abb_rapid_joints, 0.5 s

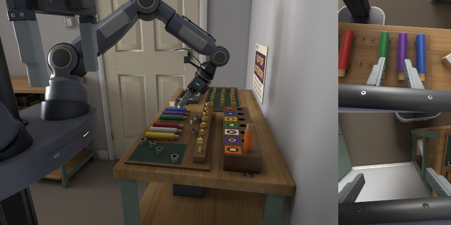R joints -23 2 -16 101 -20 80 11, 377 -252 1091, 0 0 -100, 0 100 0, 110. L joints 10 51 -7 71 -20 92 -6, 438 341 874, -61 -1 -80, 2 100 -2, 32. Torso joints 498. Base. Camera 589 -552 1136, -21 92 -32, 98 21 -3
T_ROB_R: MoveAbsJ [-23.1,2.4,-15.7,100.8,-19.6,80.1,11.4], vmax, fine, tool0;
T_ROB_R: g_MoveTo 110.0;
T_ROB_L: MoveAbsJ [10.4,50.9,-7.2,70.6,-19.7,91.8,-5.9], vmax, fine, tool0;
T_ROB_L: g_MoveTo 32.4;
Set_torso [498.4];
Set_base [0.0,0.0,0.0];

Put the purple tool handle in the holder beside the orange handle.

T_ROB_L: MoveAbsJ [12.1,53.0,-8.7,70.2,-20.8,91.8,-6.2], vmax, fine, tool0;
